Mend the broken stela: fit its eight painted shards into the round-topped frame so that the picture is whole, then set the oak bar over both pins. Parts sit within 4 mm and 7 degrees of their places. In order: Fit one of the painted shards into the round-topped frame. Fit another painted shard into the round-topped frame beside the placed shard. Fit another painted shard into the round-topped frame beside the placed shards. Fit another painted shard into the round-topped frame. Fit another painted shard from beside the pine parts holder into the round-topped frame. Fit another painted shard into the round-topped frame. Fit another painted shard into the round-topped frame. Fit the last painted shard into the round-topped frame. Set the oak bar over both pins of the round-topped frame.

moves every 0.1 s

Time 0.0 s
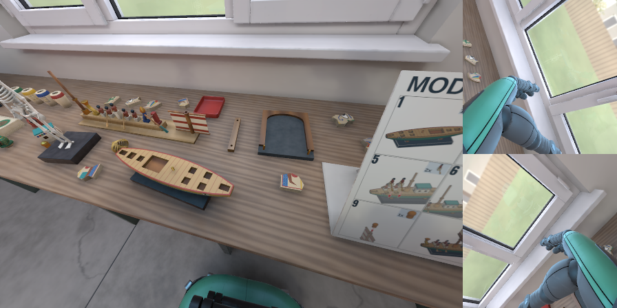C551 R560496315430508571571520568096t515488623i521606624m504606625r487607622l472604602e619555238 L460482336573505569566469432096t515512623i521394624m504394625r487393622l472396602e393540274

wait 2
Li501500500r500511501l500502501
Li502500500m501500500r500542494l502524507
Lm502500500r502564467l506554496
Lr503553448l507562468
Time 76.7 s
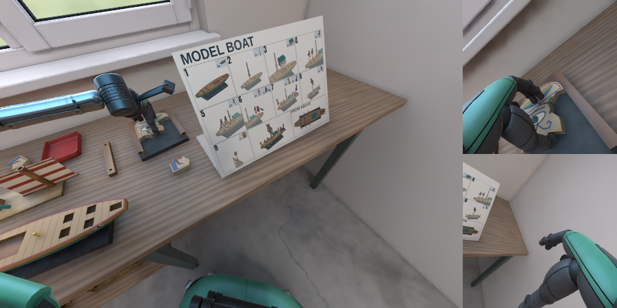C551 R600508280518594529515468594096t515488623i524605624m506606625r490540567l478539564e626522186 L432584350494599515547516413063t515492624i524415626m507414625r490459565l478460559e384528262

Rl501500498 L500496500r500501501l501501501
L500491499
Rl500500498 L499484499
Rl500500498 L497478499
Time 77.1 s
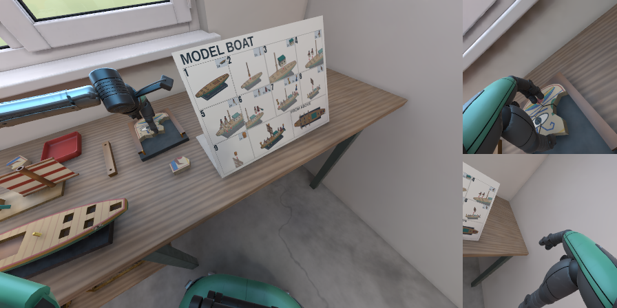C551 R600508280518594529515468594096t515488623i524605624m506606625r490540567l479539562e626522186 L432581350494599515547516413063t515492624i524415626m507414625r490460566l479461560e384527262

L488473496504500501500
Rl500500498 L475469492511500503500
L468467489515506504500
L469469487515515507500
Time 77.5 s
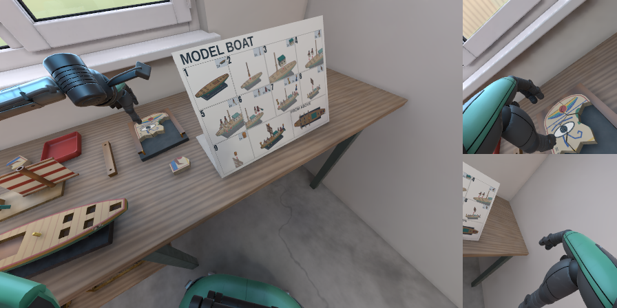C551 R600508280518594529515468594096t515488623i524605624m506606625r490540567l478539560e626522186 L423568347491595529543530415063t515492624i524414626m507414625r490460566l479461560e378531250

L477468483510521510500
L486463479502524511500
L498461474497525511500e498516470
L509463471496526510500
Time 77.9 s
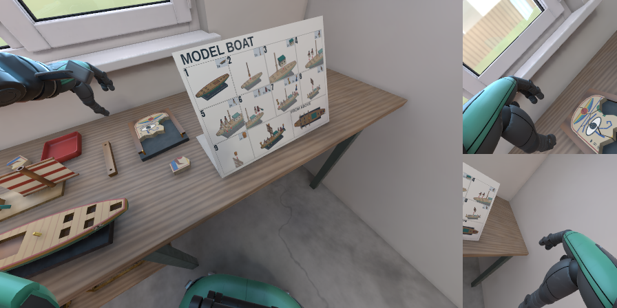C551 R600508280518594529515468594096t515488623i524605624m506606625r490540567l478539559e626522186 L416554341489592538512540409063t515492624i524414626m507414625r490460566l479461560e375539231

L517466469495527510500
L520468468495527510500
L520467468495527509500
L519466468495527508500
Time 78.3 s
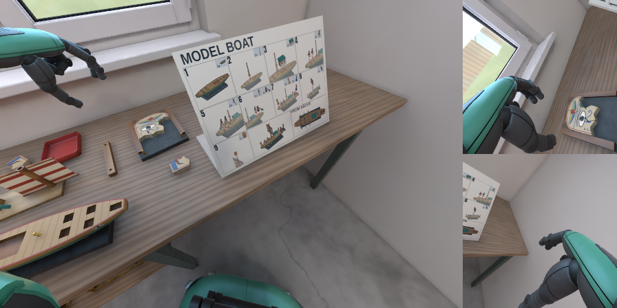C551 R600508280518594529515468594096t515488623i524605624m506606625r490540567l478539559e626522186 L424537325491593537466532412063t515492624i524414626m507414625r490460566l479461560e375541227

L518465468495527509500
L517465469495527509500
L514469473495522507500
L510475479497513504500
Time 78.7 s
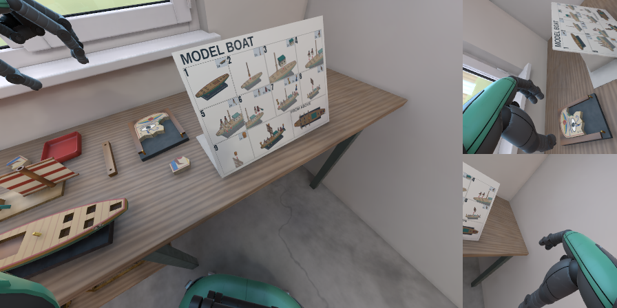C551 R600508280518594529515468594096t515488623i524605624m506606625r490540567l478539559e626522186 L431523312493594535432521429063t515492624i524414626m507414625r490460566l479461560e375537233

L506484487
L503494494499502500500
L501499499499501500500
hold
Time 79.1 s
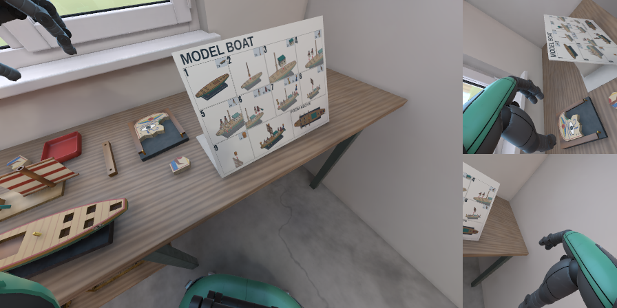C551 R600508280518594529515468594096t515488623i524605624m506606625r490540567l478539559e626522186 L433519309494594534428520433063t515492624i524414626m507414625r490460566l479461560e375535234

hold
hold
B500500501
B498501507
B496503517
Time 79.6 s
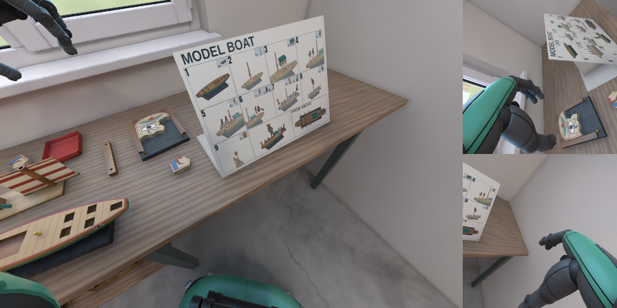C551 R600508280518594529515468594096t515488623i524605624m506606625r490540567l478539559e626522186 L433519309493594534429519433063t515492624i524414626m507414625r490460566l479461560e375535234

B493506529
B489508539
B486509549
B485510558
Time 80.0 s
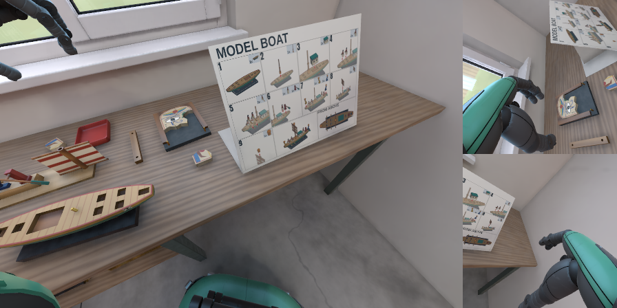C551 R600508280518594529515468594096t515488623i524605624m506606625r490540567l478539559e626522186 L433519309494594534429519433063t515492624i524414626m507414625r490460566l479461560e375534234

B483512566
B481513571
B480514576
B479514578
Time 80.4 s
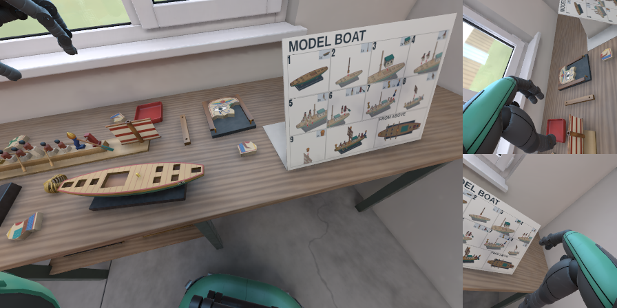C551 R600508280518594529515468594096t515488623i524605624m506606625r490540567l478539559e626522186 L433519309494594534429519433063t515492624i524414626m507414625r490460566l479461560e375535234

B479514579
B479513578
B480513575
B481513570
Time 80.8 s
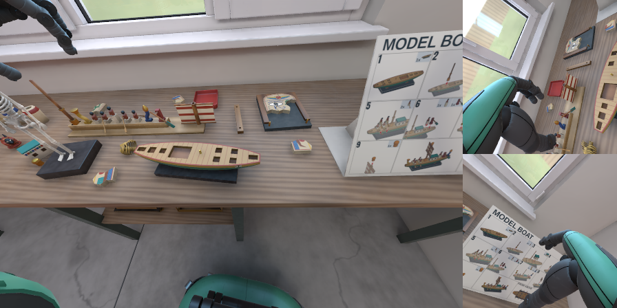C551 R600508280518594529515468594096t515488623i524605624m506606625r490540567l478539559e626522186 L433519309494594534429519433063t515492624i524414626m507414625r490460566l479461560e375535234

B483512564
B485510557
B487508548
B490507538
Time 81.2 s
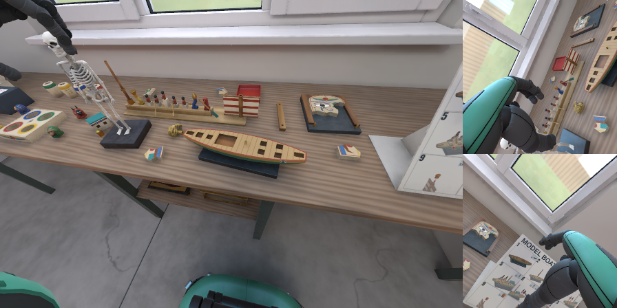C551 R600508280518594529515468594096t515488623i524605624m506606625r490540567l478539559e627522186 L433519309494594534429520433063t515492624i524414626m507414625r490460566l479461560e375535234

B493505527
B496503516
B500503507
B506507507
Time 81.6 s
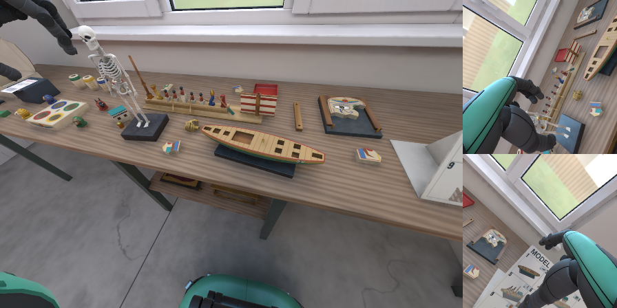C551 R600508280518594529515468594096t515488623i524605624m506606625r490540567l478539559e626522187 L433519309494594534429520433063t515492624i524414626m507414625r490460566l479461560e375535235

B513516515
B519526526
B525535534
B531542541
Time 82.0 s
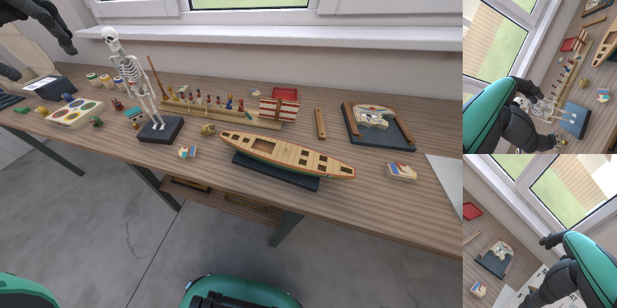C551 R600508280517594529515468593096t515488623i524605624m506606625r490540567l478539559e626522186 L433519309493594534429519433063t515492624i524414626m507414625r490460566l479461560e374535235

B535548546
B537551550
B537553552
B537553552
